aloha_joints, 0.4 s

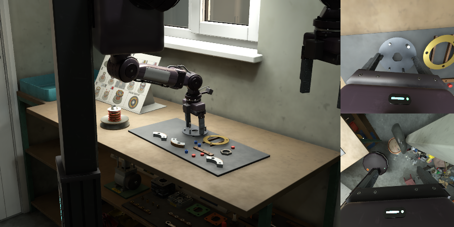R joints 147 4 125 116 31 36 148, 343 -495 1227, 0 0 -100, 0 -100 0, 110. L joints 2 8 24 72 -23 -71 8, 434 400 833, 8 1 -100, 18 -98 0, 94. Torso joints 940. Base. Camera -236 -1201 1466, 31 90 -31, 94 -33 0
[0.027, 0.133, 0.423, 1.262, -0.406, -1.232, 0.144, 0.86, 2.561, 0.073, 2.179, 2.028, 0.541, 0.628, 2.587, 1.00, 0.940, 0.000, 0.000, 0.000]

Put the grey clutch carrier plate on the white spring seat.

[0.016, 0.110, 0.453, 1.327, -0.433, -1.276, 0.147, 0.77, 2.561, 0.073, 2.178, 2.028, 0.541, 0.628, 2.586, 1.00, 0.940, 0.000, 0.000, 0.000]
